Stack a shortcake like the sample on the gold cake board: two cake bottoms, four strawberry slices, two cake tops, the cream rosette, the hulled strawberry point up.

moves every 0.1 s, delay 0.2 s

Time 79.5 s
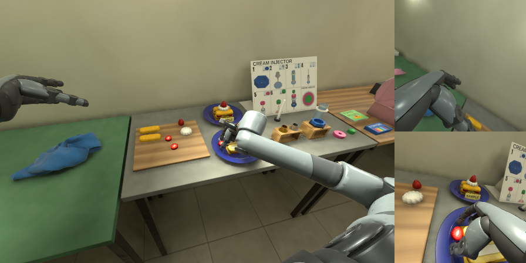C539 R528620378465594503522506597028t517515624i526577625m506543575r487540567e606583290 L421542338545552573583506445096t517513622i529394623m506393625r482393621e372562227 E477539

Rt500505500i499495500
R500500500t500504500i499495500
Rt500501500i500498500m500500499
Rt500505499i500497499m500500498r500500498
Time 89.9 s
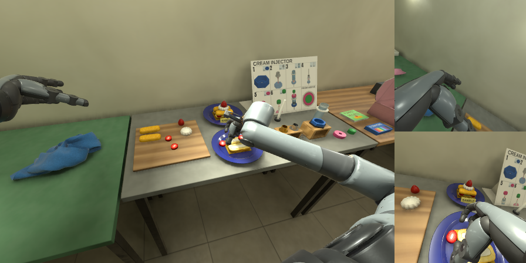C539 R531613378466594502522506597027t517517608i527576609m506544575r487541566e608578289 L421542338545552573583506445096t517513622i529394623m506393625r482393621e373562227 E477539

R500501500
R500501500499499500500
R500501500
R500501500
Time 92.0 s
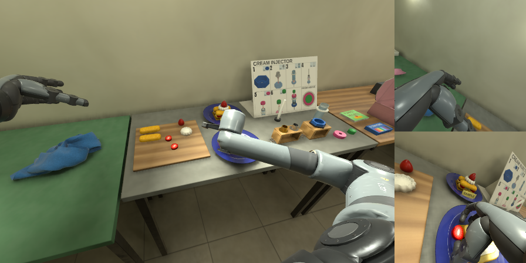C539 R529623379495600501532501595027t517517608i527576609m506544575r487541566e598581301 L421542338545552573583506445096t517513622i529394623m506393625r482393621e373562227 E477539

hold
hold
hold
Rt501503500i500497500
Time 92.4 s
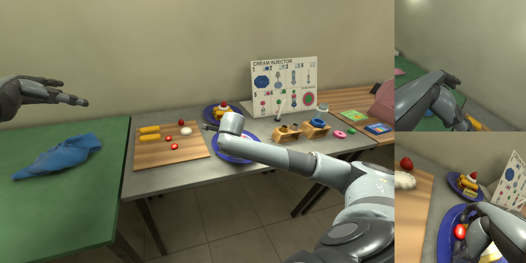C539 R528625379494600501532501595027t517516608i527576609m506544575r487541566e598582301 L421542338545552573583506445096t517513622i529394623m506393625r482393621e373562227 E477539

Rt500505500i499495500
Ri499495500
Rt501504500i500495500
R499502500t501503500i500495500
Rt501503500
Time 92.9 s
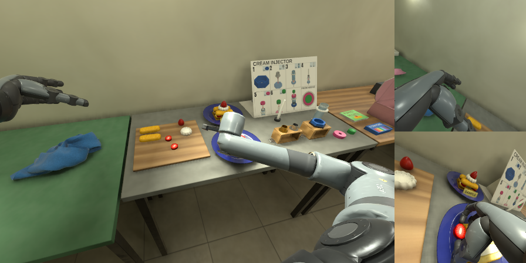C539 R528625379494600501532501595022t516519608i526571609m506544575r487541566e598582301 L421542338545552573583506445096t517513622i529394623m506393625r482393621e373562227 E477539

Rt501503500
R500502500500500500500t501504500i500499500
Rt501501499i500498499
Rt501503499i500495499m500500498r500500498
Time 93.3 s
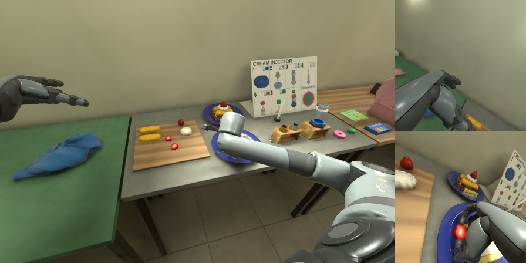C539 R528625379494600501532501595017t516522608i526568609m506544575r487541566e597582301 L421542338545552573583506445096t517513622i529394623m506393625r482393621e372562227 E477539

Rt501503499m500500497r500500497
Rm500500497
Rt501504499i500496498m500500497r500500497
Ri500496499m500500497r500500497
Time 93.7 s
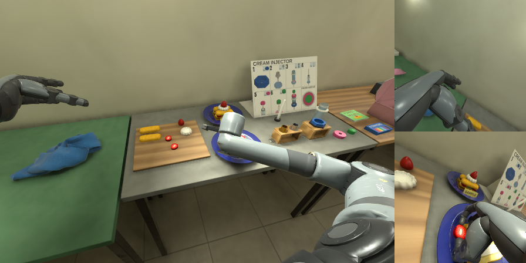C539 R528625379494600501532501595015t517523607i526566609m506544573r487541565e598582301 L421542338545552573583506445096t517513622i529394623m506393625r482393621e372562227 E477539

Rt501502499m500500497
Rt501501500i500497500m500500497r500501498
Rm500500499r500501500
Rm500500501r500500501
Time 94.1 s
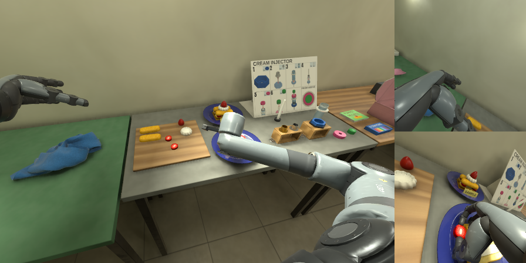C539 R528625379494600501532501595013t517525607i526565609m506544569r487541561e598582301 L421542338545552573583506445096t517513622i529394623m506393625r482393621e373562227 E477539

Rm500500502r500499502
Rm500500503r500499502
Ri500498500r500500502
R500501499t500500499m500500502r500500502
R500499499m500500502r500500502
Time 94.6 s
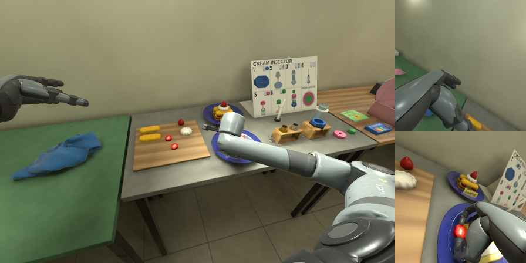C539 R528625379494600501532501595013t517525608i526565609m506544571r487540563e598582301 L421542338545552573583506445096t517513622i529394623m506393625r482393621e373562227 E477539

R500496500
R500493500
R500490500m500500501r500500501e502493502
R500485500
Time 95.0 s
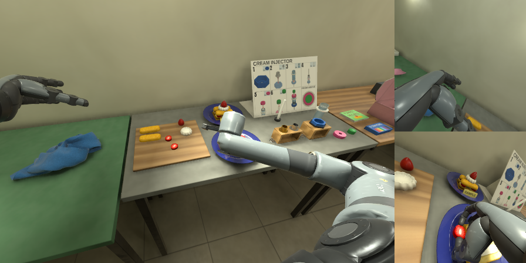C539 R528624379494600501532501595014t517524607i526566610m506544573r487540565e598582301 L421542338545552573583506445096t517513622i529394623m506393625r482393621e373562227 E477539

R500481500
R499481500
R500483500
R500490500
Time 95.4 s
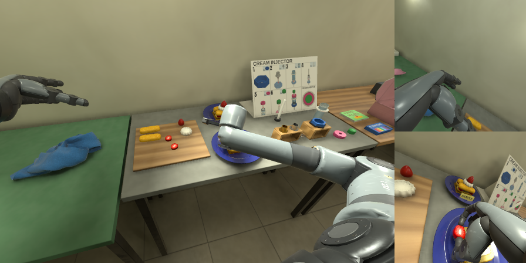C539 R528617379494600501532501595014t517524607i526566610m506544573r487540566e598579302 L421542338545552573583506445096t517513622i529394623m506393625r482393621e373562227 E477539

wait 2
R500500500
R501500500
R508501502
R515502504
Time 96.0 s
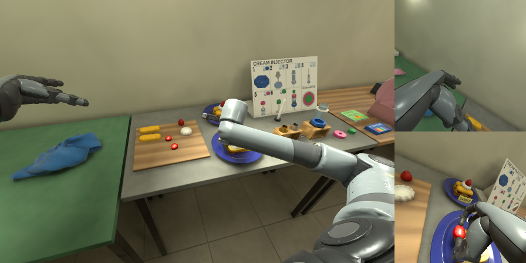C539 R528614379494600501532501595014t517524607i526566610m506544573r487540566e598578303 L421542338545552573583506445096t517513622i529394623m506393625r482393621e373562227 E477539

R517506504
R515509504
R510510503
R504511501
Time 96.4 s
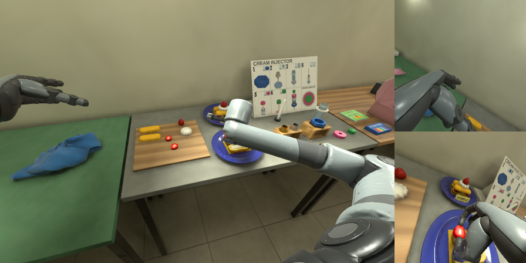C539 R534616380494600501532501595014t517524607i526566610m506544573r487540566e601576299 L421542338545552573583506445096t517513622i529394623m506393625r482393621e372562227 E477539

R500510500
R500508500i500498499
Rt500499500i500500499m500500501
Rt500497500i500505499r500500501
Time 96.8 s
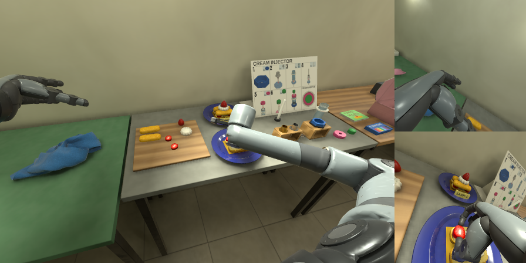C539 R536620381494600501532501595014t517524607i526566610m506544573r487540566e602578298 L421542338545552573583506445096t517513622i529394623m506393625r482393621e373562227 E477539

Rt501495500i501507499m500500501
Ri501507499
Ri500504500
Rt500499500
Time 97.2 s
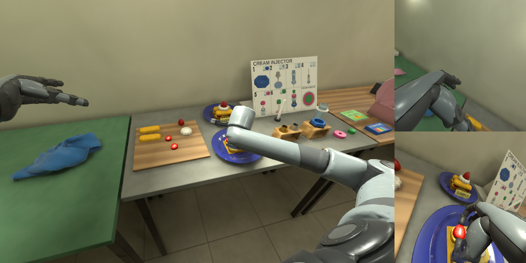C539 R536621381494600501532501595019t517521607i526570609m506544574r487540566e602578298 L421542338545552573583506445096t517513622i529394623m506393625r482393621e373562227 E477539

hold
hold
R499489500501499500500
R498478500502497501500
R492474499505492502500e507487497
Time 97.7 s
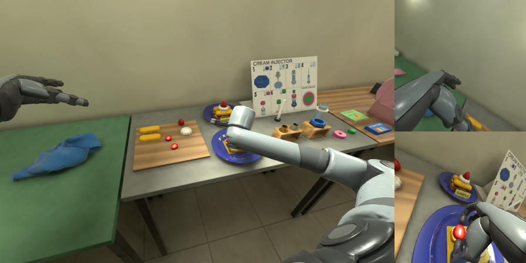C539 R536620381494600501532501595024t518519607i526574609m506544575r487540566e602578298 L421542338545552573583506445096t517513622i529394623m506393625r482393621e373562227 E477539

R485476499507487503500e508488495
R480481499508485503500
R476486500507484503500
R475490500506483502500
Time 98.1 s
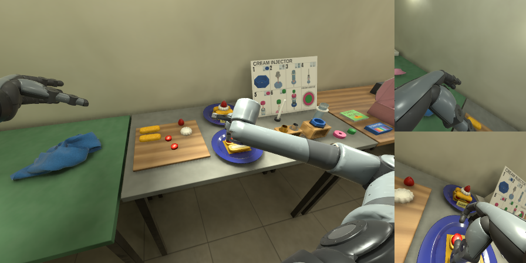C539 R530609381489599510515492599024t518519607i526574609m506544575r487540566e604573297 L421542338545552573583506445096t517513622i529394623m506393625r482393621e373562227 E477539

R475493500506483501500
R475495499505482501500
R475495499504482500500
R476497500503482499500
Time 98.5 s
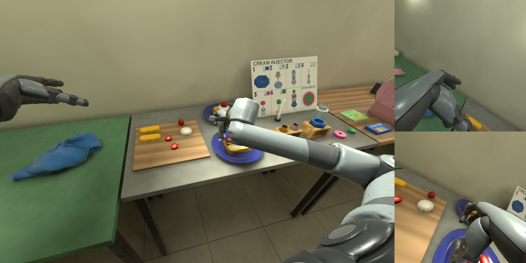C539 R520606381485598514493485599024t518519607i526574609m506544575r487540566e604573298 L421542338545552573583506445096t517513622i529394623m506393625r482393621e373562227 E477539

R476498500501482499500
R476498500500482499500
R476499500500483498500
R476500500499483498500
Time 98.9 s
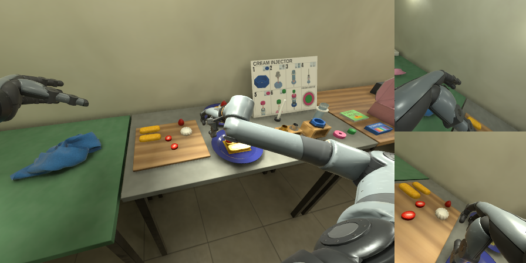C539 R508604381482598512462482591024t518519607i526574609m506544575r487540566e600574302 L421542338545552573583506445096t517513622i529394623m506393625r482393621e373562227 E477539

R475501500497482498500
R475501501496483497500
R475502500496483497500
R475503500495483497500
